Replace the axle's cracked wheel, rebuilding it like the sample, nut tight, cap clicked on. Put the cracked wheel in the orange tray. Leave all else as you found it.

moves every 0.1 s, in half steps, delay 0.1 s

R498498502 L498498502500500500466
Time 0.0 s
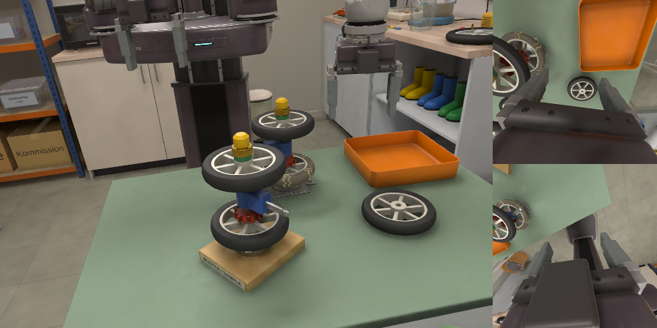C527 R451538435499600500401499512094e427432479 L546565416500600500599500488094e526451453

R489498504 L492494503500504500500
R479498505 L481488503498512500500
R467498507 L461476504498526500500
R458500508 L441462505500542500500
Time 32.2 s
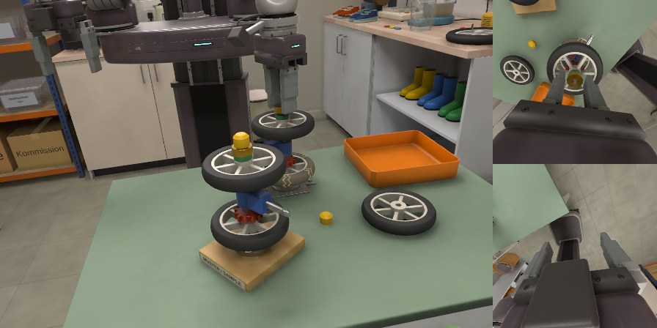C527 R406538441500600501401499512094e407427486 L510559418500600500469500595036e506443456

L500498502500606500500
L500498502500608500500
L500498502500608500500
L500498502500606500500
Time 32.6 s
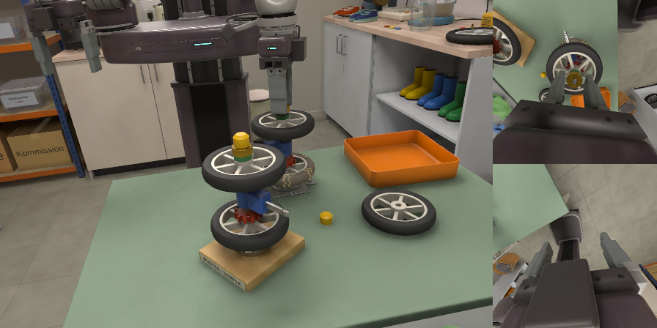C527 R406538441500600501401499512094e407427486 L510559418500600500548500588036e506443456

L500498502500608500500
L500498502500608500500
L500498502500606500500
L500498502500606500500
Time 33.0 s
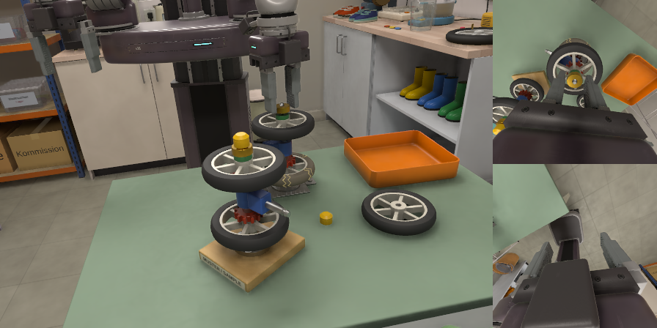C527 R406538441500600501401499512094e407427486 L510559418500600500599500515036e506443456

L500498502500608500500
L500498502500608500500
L500500502500606500500
L500500502498606500500
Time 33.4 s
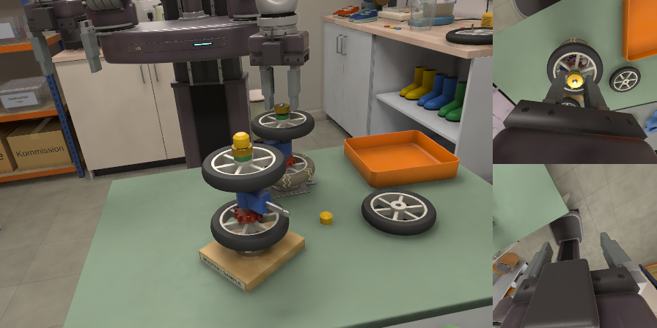C527 R406538441500600501401499512094e407427486 L510559418500600500584500447036e506443456

L500498502498606500500
L500498502500608498500
L500498502500608498500
L500498502500606500500
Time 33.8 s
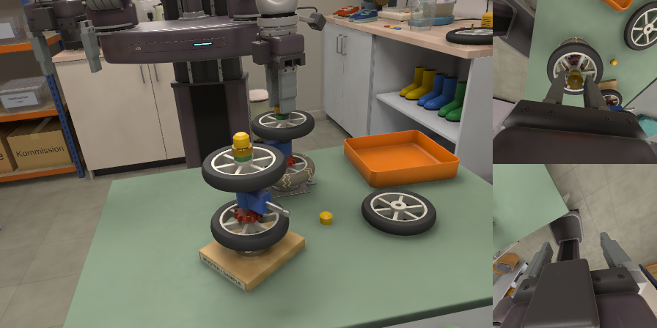C527 R406538441500600501401499512094e407427486 L510559418500600500519500402036e506443456

L500498502500606500500
L500498502500608500500
L500498502500600500500
L500498502498562500500
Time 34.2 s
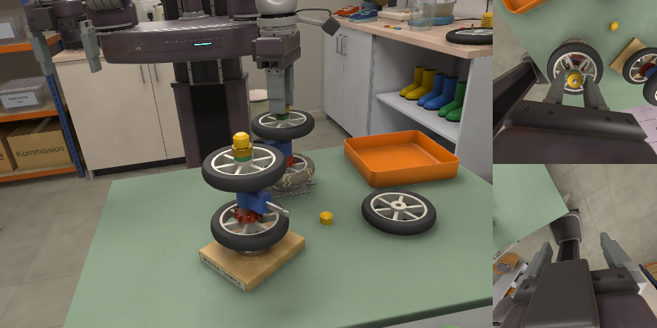C527 R406538441500600501401499512094e407427486 L510559418500600500442500418036e506443456

hold
L500498502500502500500
L500498502
hold
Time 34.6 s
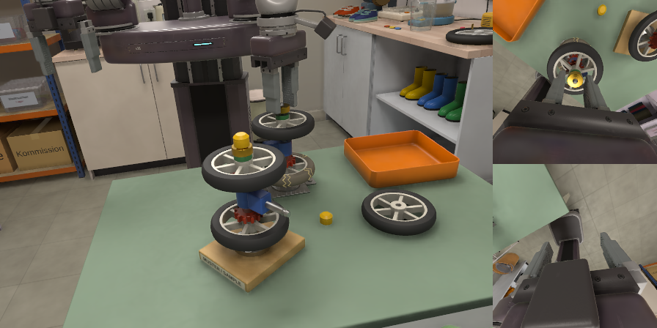C527 R406538441500600501401499512094e407427486 L510559418500600500428500430036e506443456

L500498502500492500474
L500498502500454500500
L500498502500414500500
L500498502500396500500
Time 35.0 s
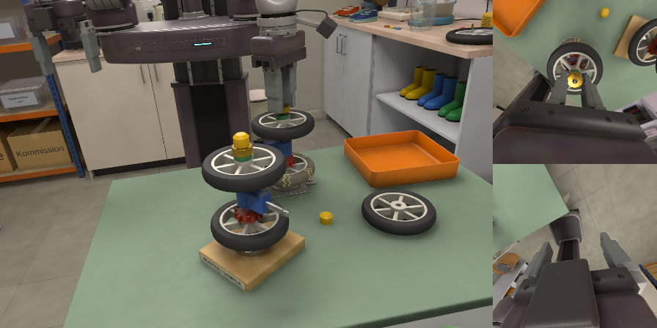C527 R406538441500600501401499512094e407427486 L510559418500600500447500415028e506443456

L500498502500392500500
L500498502500392500500
L500498502500392500500
L499498504500394500500
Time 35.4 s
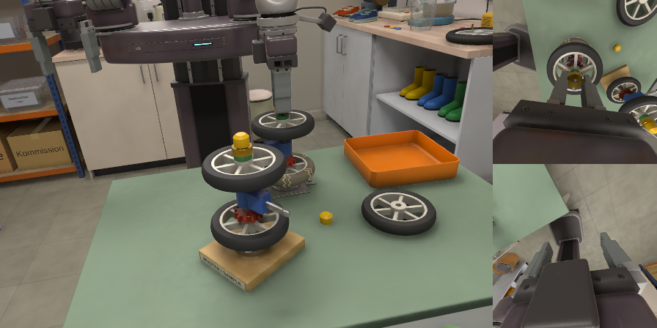C527 R406538441500600501401499512094e407427486 L510559418500600500524500403028e506443456

L499498504498392500500
L499498504500392500500
L499498504500392500500
L499498504500392500500
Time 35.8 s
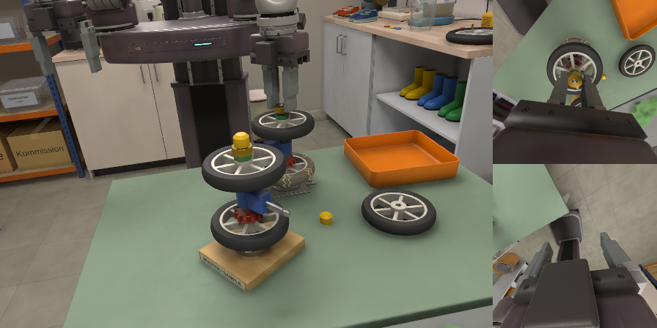C527 R406538441500600501401499512094e407427486 L510559418500600500587500451028e506443456

L499498504500392500500
L499498504500394500500
L499498504500394502500
L499498504500392502500
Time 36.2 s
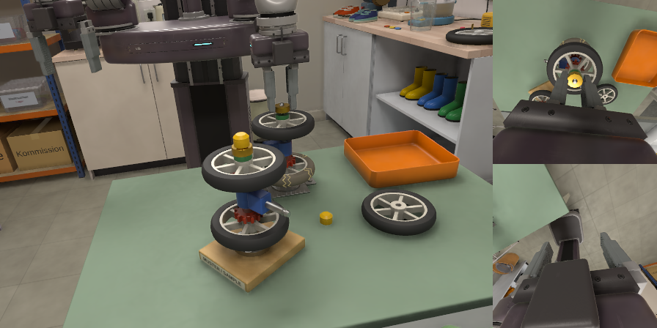C527 R406538441500600501401499512094e407427486 L510559418500600500595500530028e506443456

L499498504500392500500
L499498504500392500500
L499498504500394502500
L499498504500394502500
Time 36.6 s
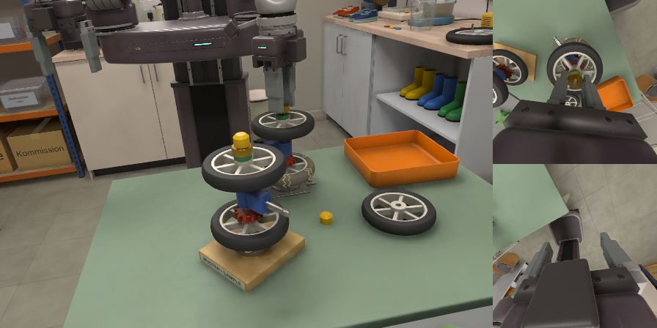C527 R406538441500600501401499512094e407427486 L510559418500600500543500590028e506443456

L499498504500392500500
L499498504500392500500
Re500498498 L500498502500392500500e499504508
L500496502500392500500
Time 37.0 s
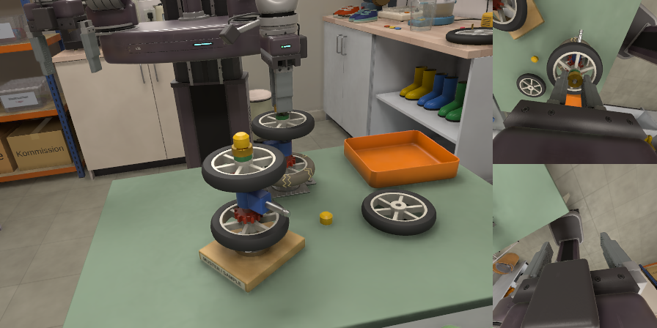C527 R406538441500600501401499512094e407427486 L510559418500600500464500593028e506443457

L500496502500390500500
L500496502500394500500
L500496502500400500500
L500496502498438500500
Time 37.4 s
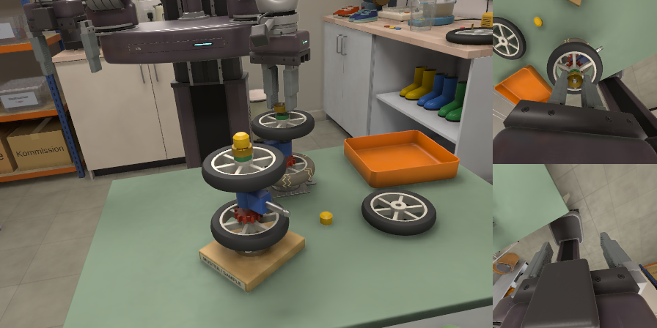C527 R406538441500600501401499512094e407427486 L510558418500600500405499530028e506443457

hold
L500498502500498500500
hold
L500494502
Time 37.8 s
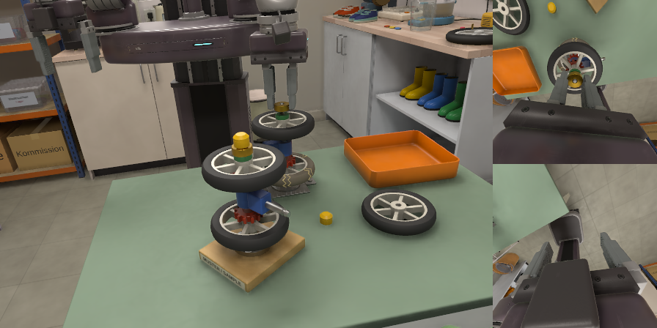C527 R406538441500600501401499512094e407427486 L510558418500600500402500521028e506443457

L500476502
L496460501500502500500
L478460497500510500500
L457472488500520500500
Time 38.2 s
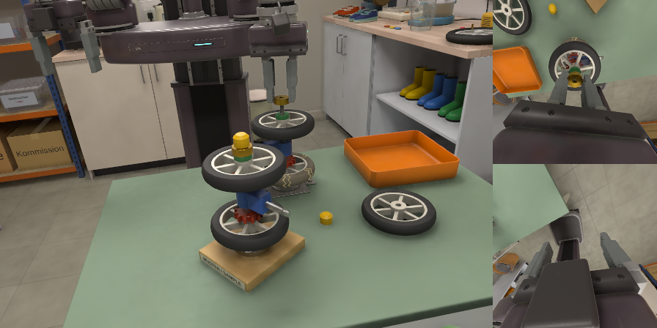C527 R406538441499600501401499512094e407427486 L509553418500600500402500522028e504439461

L432492478500532500500
L415512471500542500500
L413534471500548500500
L421552474500550502500
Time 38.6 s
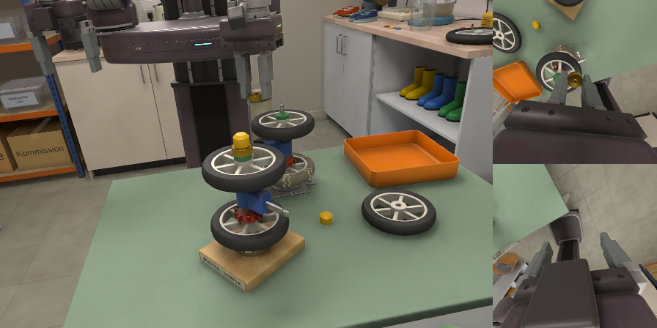C527 R406538441499600501401499512094e407427485 L494553413501600500412501547028e496443456

L432568478500552502500
L446578484498552502500
L459590488498554502500
L473594492498552502500
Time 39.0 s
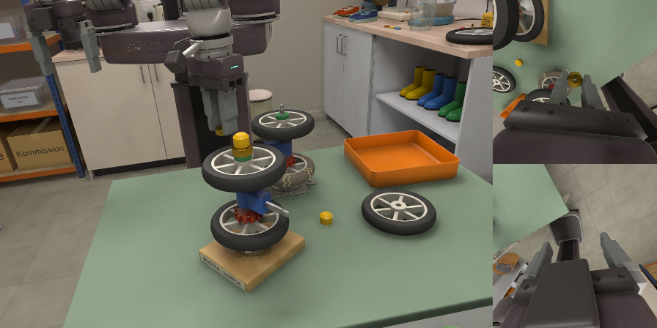C527 R406538441499600501401499512094e407427486 L480569408501600501436500577028e488456445

L482600495500550502500
L490598499500546502500
L496586499498536502500
L500568502498526502500
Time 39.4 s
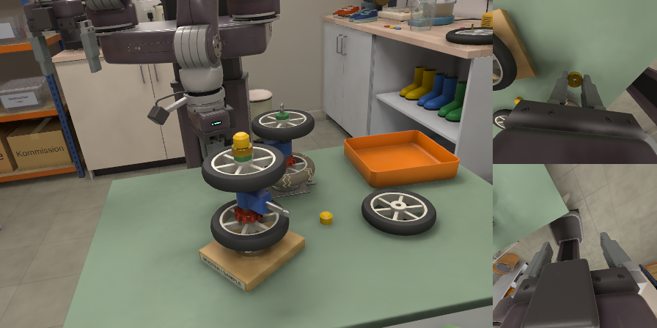C527 R406538441500600501401499512094e407427486 L476590407500600501467499594028e484472437

L501546504498514500500
L504530503
L502518500
L502510502
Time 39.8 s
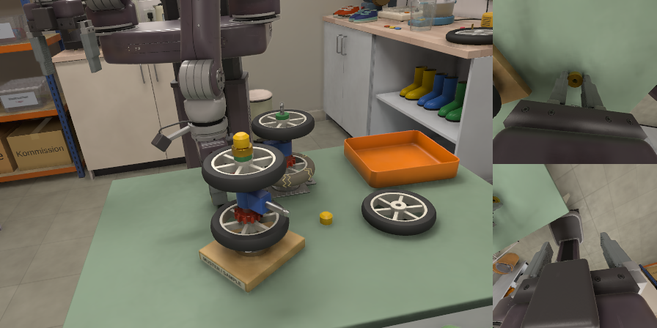C527 R406538442500600501401499512094e407427486 L476600407500600500476500597028e484479435

hold
hold
L500500502500500500540
L500498502500500500540
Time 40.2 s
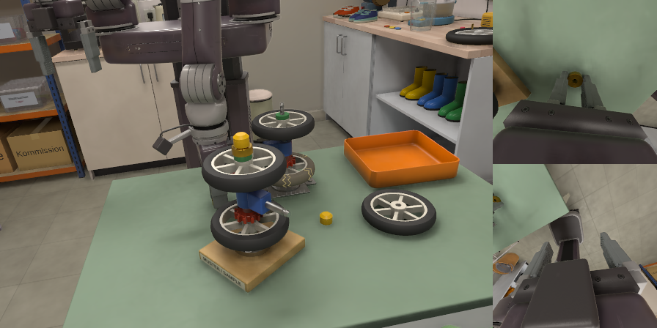C527 R406538441500600501401499512094e407427486 L476600407500600500476500597052e484479435

L500496502500500500540
L502492502500500502513
L502482502
L502470502
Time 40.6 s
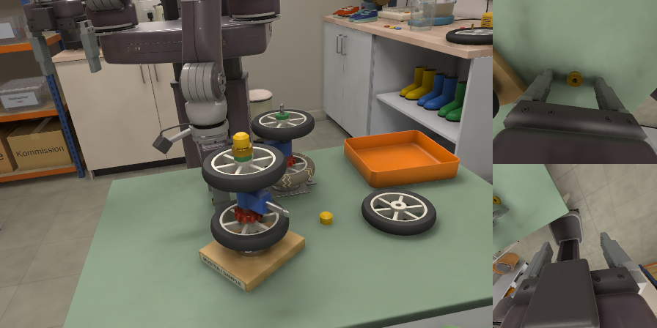C527 R406538441500600501401499512094e407427486 L477598407499600500476500597080e484477436

L500448502497490508500
L500430502496478516500
L506426503493472519500
L511430506493470519500
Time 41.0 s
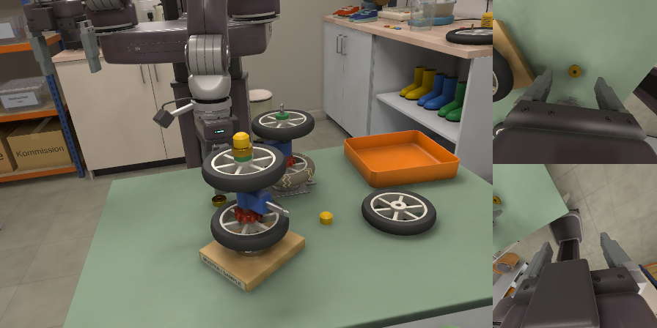C527 R406538441500600501401500512094e407427486 L477585407491599496463500593080e489465441

L517434507491470519500
L521440507491470519500
L525444508491472519500
L527446508489472517500
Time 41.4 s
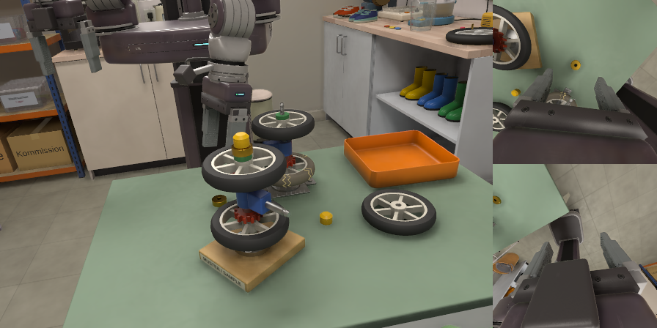C527 R406538441500600501401500512094e407427486 L481572408478597485443500582080e497455451

L531450511487470516500
L532452513486470516500
L537454511486472514500
L541454512486472514500
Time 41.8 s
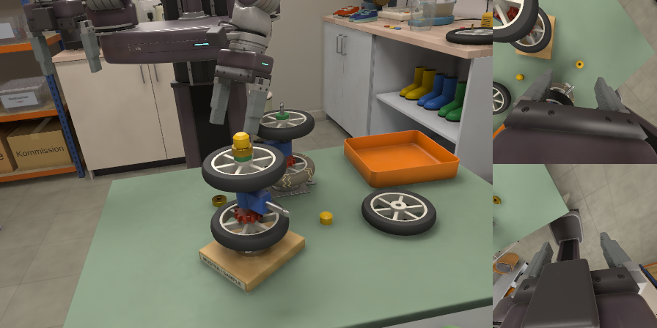C527 R406538442500600501401500512094e407427485 L489561410472591469426500567080e503450467

L543456512484470514500e517482563
L546458515484470512500e515478551
Re501498496 L552458516482472510500e515468535
Re500502498 L554462516482472510500e517466523
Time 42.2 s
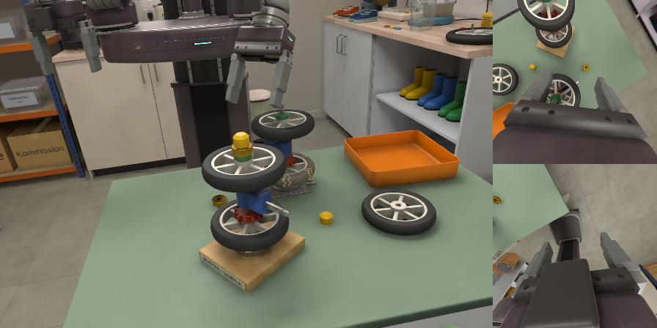C527 R406538442500600501401499512094e407427485 L499551413472583452413500549080e506445478

Re500504502 L551474513487476506500e516478514
Re500504502 L543486512489482504500e515488508
L527500510492488503500e512502502
L514512504494492501500e507510495
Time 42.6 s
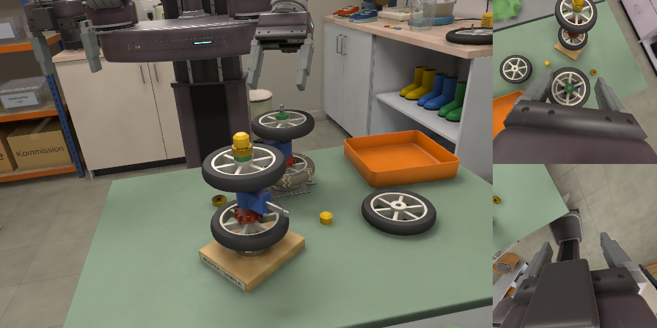C527 R406538442500600501401499512094e407427485 L508548415477577441407500536080e510442481

L504514503e505512493
L500508502e503506492
L500504502e503502494
Le503502496
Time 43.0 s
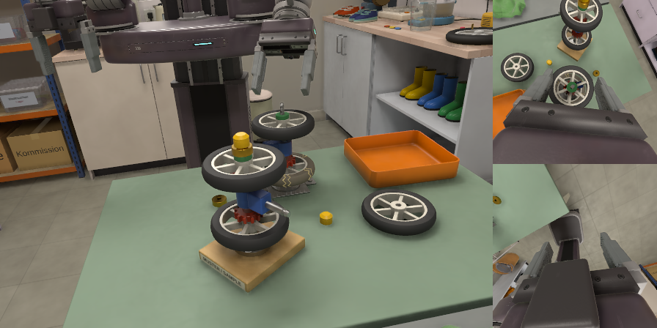C527 R406538441500600501401499512094e407427486 L509551416478577440406500535080e510444479

hold
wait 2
L500516502500500500462e506510485
L500532502e512520471
L500536500e513522469
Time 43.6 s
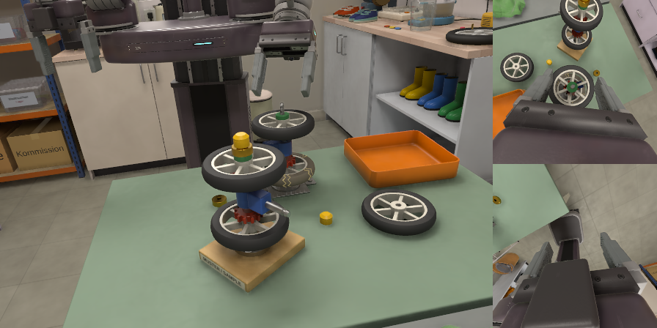C527 R406538442500600501401499512094e407428486 L509553416478577440406500535059e512446476

L500532502500498500500e512522471
L500524502e510516475
L500514502e506512485
L500506502e503506492
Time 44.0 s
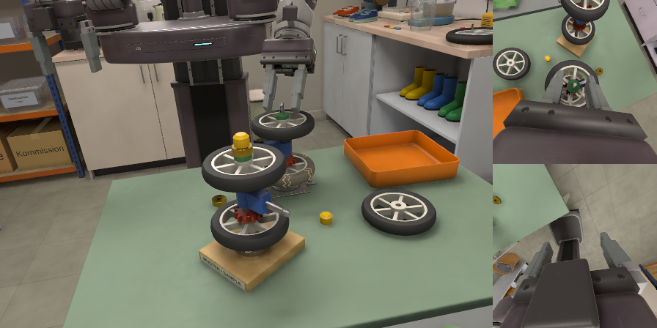C527 R406538441500600501401499512094e407427486 L509560416478577440406500534042e514450471

hold
hold
hold
L500498502500500500468
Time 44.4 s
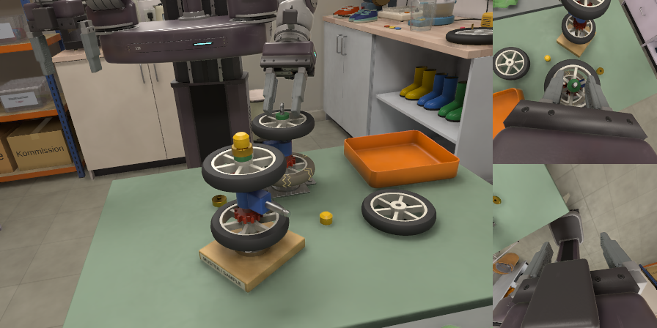C527 R406538442500600501401499512094e407427486 L509560416478577440406500534039e514450470

hold
hold
hold
L500494502
L500484502
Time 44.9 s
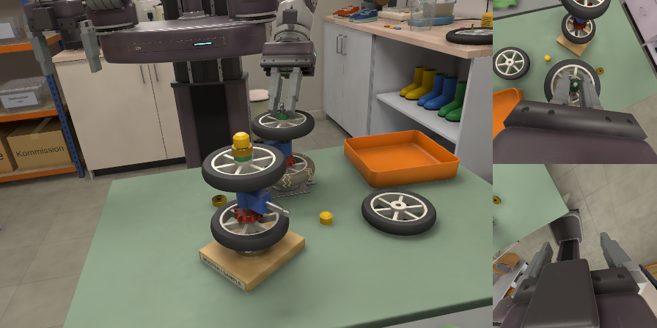C527 R406538442499600501401499512094e407427486 L509560416478577440406500534023e514449470

Re500502500 L500468502500502500500e499470504
Re500504500 L498450502500504500500e501454504
Re500504502 L492446503500506500500e496452512
Re500504502 L481456507500508500500e489464517
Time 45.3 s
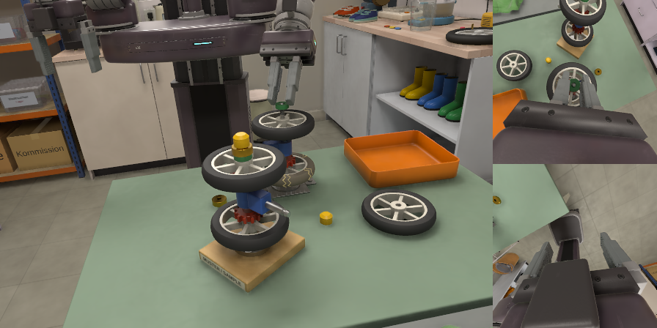C527 R406538441499600501401499512094e407428486 L509552416477577440407500536023e513441473

Re500504502 L460480510500512500500e485482504
L437512513500514502500e482506483
L425538515500516502500e478526471
L420550519498520500500
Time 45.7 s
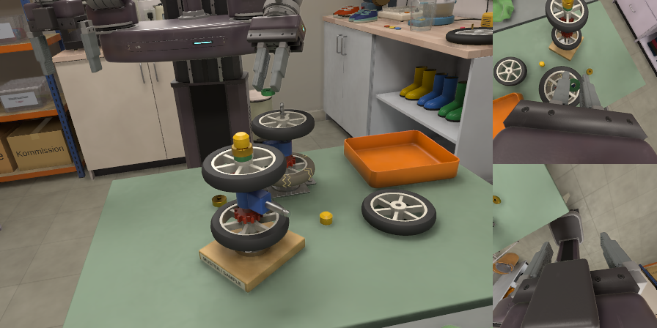C527 R406538442499600501401499512094e407429487 L499551418472577443410500544023e509441470

L420556519498522500500
Re500486486 L422560521500522502500e483530479
L424562519500520502500e464560467
Re501496496 L427564518500520502500e460560458
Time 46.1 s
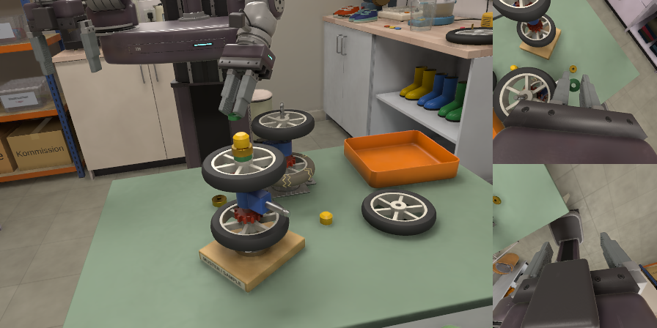C527 R406538441499600501401499512094e407427486 L480565422462577448419500559023e502452463

L426568520500522500500e455564459
Re500498498 L431566518500520500500e455566475
Re501494496 L435570517500518502500e457572488
L439572517500518502500
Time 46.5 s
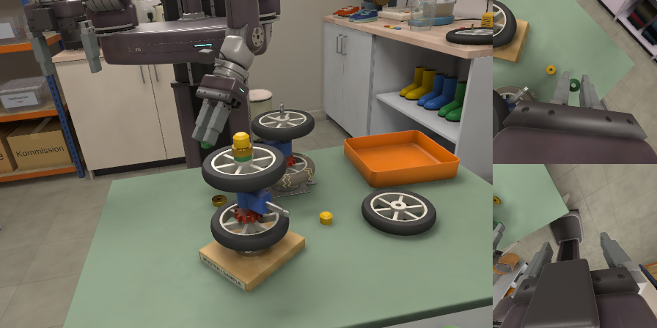C527 R406538441499600501401499512094e407427486 L466578425456577454428500569023e492467457

L451572515498516500500
L470562510498512500500
L487548506500508500500
L497534506
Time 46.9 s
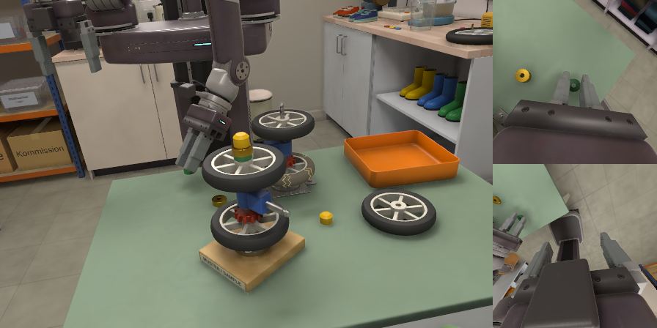C527 R406538441500600501401499512094e407427486 L457593427451577458435500576023e486481453

L502522502
L502514502
hold
L500502502
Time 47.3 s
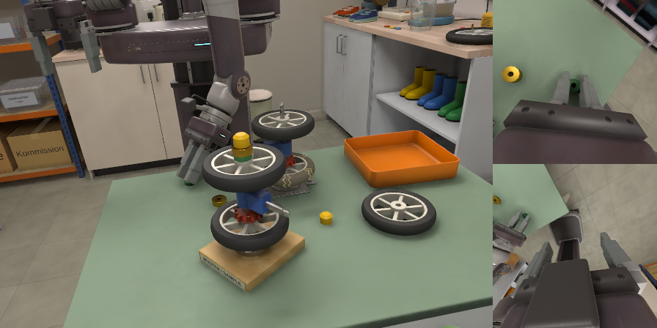C527 R406538442500600501401499512094e407427486 L457598427451577459436500577023e486484452

hold
hold
L500500502502500500523
L500498502
L500496502
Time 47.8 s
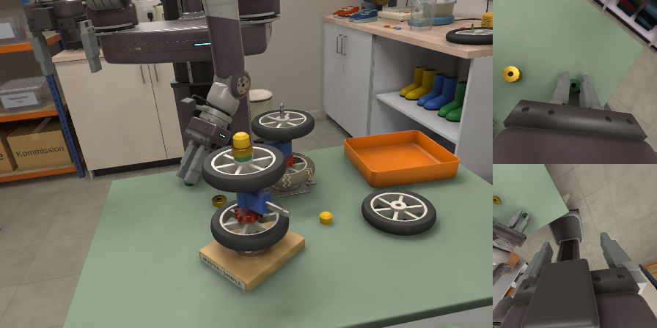C527 R406538441500600501401499512094e407427486 L457598427451577459436500577037e486484452

L500492502
L502484502
L502474500
L503450494498494502500
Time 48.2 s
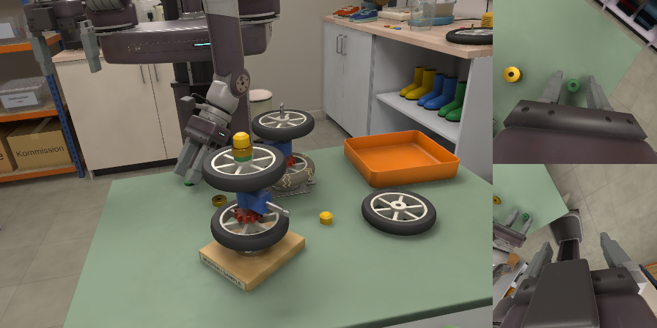C527 R406538441500600501401499512094e407427486 L457596427451577459436500577046e487481453

L508428485498488502500
L520418477500486500500
L535420469502484500500
L550426465500480500500
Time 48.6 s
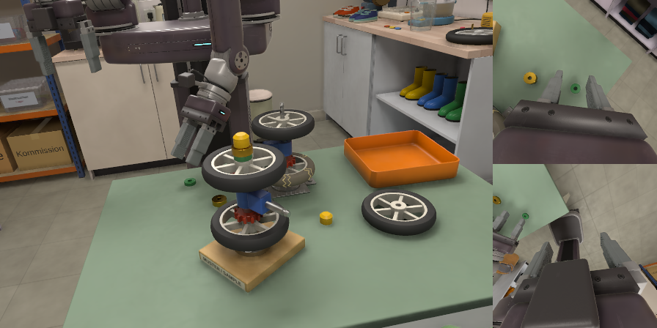C527 R406538442500600501401500512094e407427486 L460580423454576455430500571046e490465458

L561432467500480500500
L569438470500480500500
L575444473500478500500
L582448478500478498500
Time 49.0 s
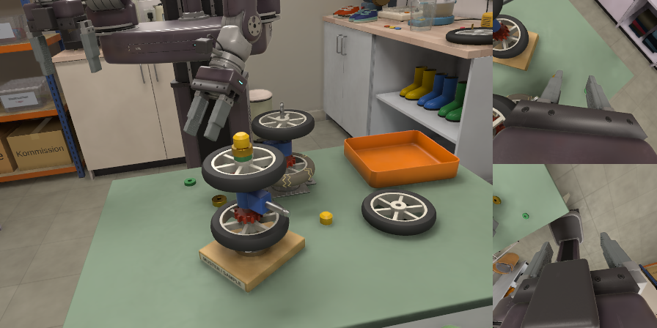C527 R406538441500600501401500512094e407427486 L474566416461576448420500559046e499453463

L585454482500478498500
L589460487500478500500
L592466493500478500500
L592478503500480498500
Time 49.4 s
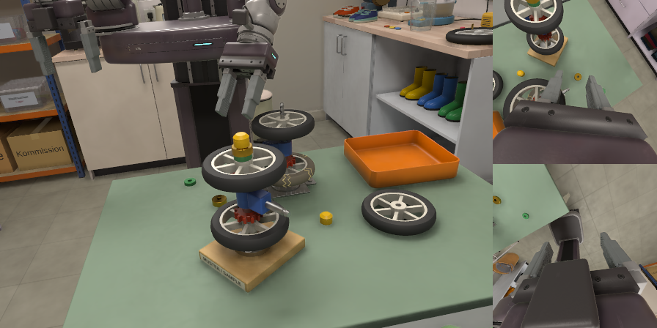C527 R406538442500600501401500512094e407427486 L492557412470576443411499546046e508446468

L585494512500484498500
L560514517500488498500
L534530519500490500500
L514530512
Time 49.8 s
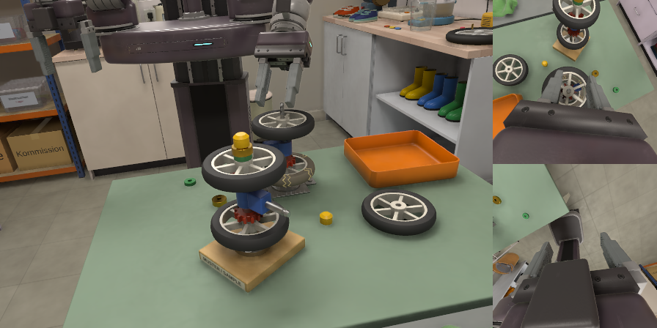C527 R406538442500600501401499512094e407427486 L508557415476576440407500536046e514447469

L505524505
L502516502500498498500
L500510502
L500504502
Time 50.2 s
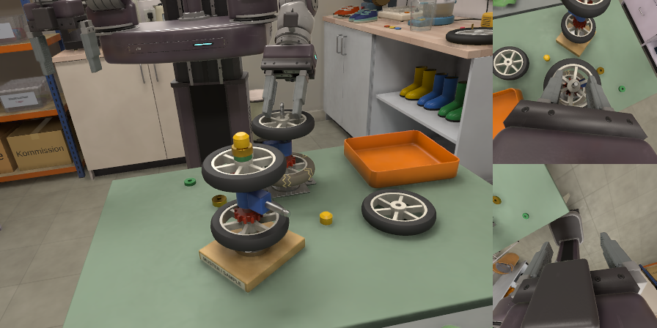C527 R406538441500600501401499512094e407427486 L509562416478577440406500534046e515451467

hold
hold
L500498502500500500464
hold
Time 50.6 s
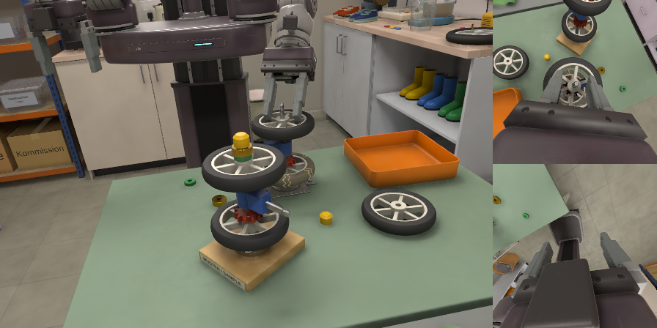C527 R406538441499600501401499512094e407427486 L509563416478577440406500534041e515451467

hold
hold
L500496502
L500480502
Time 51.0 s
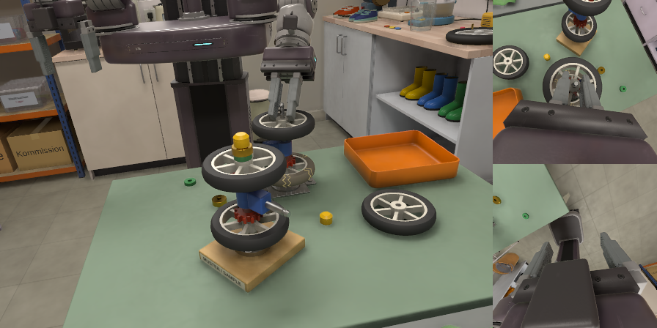C527 R406538441499600501401499512094e407427486 L509563416478577440406500534023e515451467

L500458502500502500500
L498430502500504500500
Re500502500 L496414501498506500500e489430533
Re500502502 L488424500500508500500e488440525
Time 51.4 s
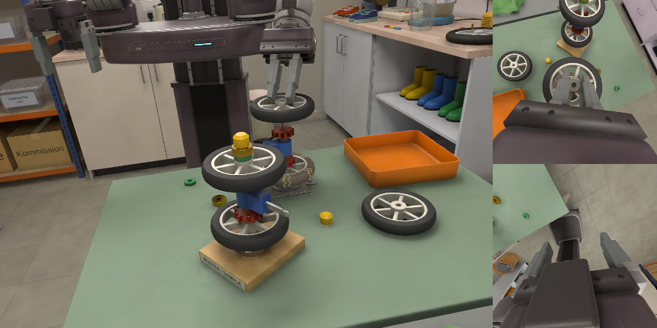C527 R406538442499600501401499512094e407428486 L508547416476577440407500537023e513440474

L477452493500506500500e483466518
L454484481500508500500e478494499
L433510474500510502500e475514476
Re500498500 L421528470498510502500e471528463
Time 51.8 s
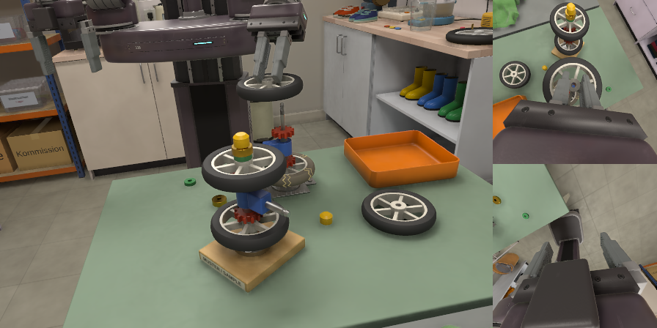C527 R406538442499600501401499512094e407428486 L500545412473577442409500542023e508437473

L418540470498510500500
L421546470500512500500
L423550473500512502500
L425552473498512502500
